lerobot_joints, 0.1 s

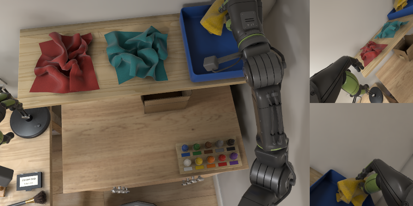R joints 74 49 -28 80 41 -58 16, 674 -423 470, 68 -7 -73, 73 -6 68, 1, tips 6 34 124, 24 46 124, 8 54 127, -10 43 56, -22 42 51. L joints 98 39 -53 106 71 -95 40, 500 133 442, 21 -3 -98, -92 34 -21, 48, tips 15 -15 124, 24 -78 125, 6 -78 125, -9 -41 66, -21 -39 60. Torso joints 472. Base. Camera 277 -144 1044, 31 -8 -95, -22 -98 1
{"right_j1.pos": 74.4, "right_j2.pos": 48.9, "right_j3.pos": -27.6, "right_j4.pos": 80.3, "right_j5.pos": 41.2, "right_j6.pos": -58.4, "right_j7.pos": 15.7, "right_grip.pos": 1, "right_thumb_x.pos": 6.1, "right_thumb_y.pos": 33.7, "right_thumb_z.pos": 123.9, "right_index_x.pos": 23.6, "right_index_y.pos": 45.9, "right_index_z.pos": 124.2, "right_middle_x.pos": 7.8, "right_middle_y.pos": 53.9, "right_middle_z.pos": 127.4, "right_ring_x.pos": -10.1, "right_ring_y.pos": 42.7, "right_ring_z.pos": 55.7, "right_little_x.pos": -22.0, "right_little_y.pos": 42.0, "right_little_z.pos": 50.9, "left_j1.pos": 98.3, "left_j2.pos": 39.2, "left_j3.pos": -53.3, "left_j4.pos": 106.0, "left_j5.pos": 70.8, "left_j6.pos": -94.6, "left_j7.pos": 39.5, "left_grip.pos": 50, "left_thumb_x.pos": 14.7, "left_thumb_y.pos": -15.3, "left_thumb_z.pos": 124.1, "left_index_x.pos": 23.8, "left_index_y.pos": -78.2, "left_index_z.pos": 125.4, "left_middle_x.pos": 6.5, "left_middle_y.pos": -78.2, "left_middle_z.pos": 125.1, "left_ring_x.pos": -9.5, "left_ring_y.pos": -40.5, "left_ring_z.pos": 65.8, "left_little_x.pos": -21.2, "left_little_y.pos": -39.1, "left_little_z.pos": 59.5, "t1.pos": 471.5, "forward.pos": 0.0, "left.pos": 0.0, "turn_left.pos": 0.0}

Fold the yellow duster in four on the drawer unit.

{"right_j1.pos": 72.9, "right_j2.pos": 51.3, "right_j3.pos": -27.0, "right_j4.pos": 84.5, "right_j5.pos": 42.8, "right_j6.pos": -62.3, "right_j7.pos": 17.2, "right_grip.pos": 0, "right_thumb_x.pos": 18.1, "right_thumb_y.pos": 66.9, "right_thumb_z.pos": 110.4, "right_index_x.pos": 18.2, "right_index_y.pos": 33.4, "right_index_z.pos": 117.4, "right_middle_x.pos": 4.3, "right_middle_y.pos": 35.1, "right_middle_z.pos": 116.5, "right_ring_x.pos": -10.2, "right_ring_y.pos": 42.5, "right_ring_z.pos": 55.8, "right_little_x.pos": -21.4, "right_little_y.pos": 41.3, "right_little_z.pos": 51.2, "left_j1.pos": 98.3, "left_j2.pos": 39.1, "left_j3.pos": -53.4, "left_j4.pos": 105.9, "left_j5.pos": 70.7, "left_j6.pos": -94.6, "left_j7.pos": 39.5, "left_grip.pos": 50, "left_thumb_x.pos": 14.8, "left_thumb_y.pos": -15.2, "left_thumb_z.pos": 124.1, "left_index_x.pos": 23.8, "left_index_y.pos": -78.7, "left_index_z.pos": 125.4, "left_middle_x.pos": 6.5, "left_middle_y.pos": -78.1, "left_middle_z.pos": 125.7, "left_ring_x.pos": -9.5, "left_ring_y.pos": -40.7, "left_ring_z.pos": 65.8, "left_little_x.pos": -20.9, "left_little_y.pos": -39.1, "left_little_z.pos": 59.0, "t1.pos": 471.5, "forward.pos": 0.0, "left.pos": 0.0, "turn_left.pos": 0.0}
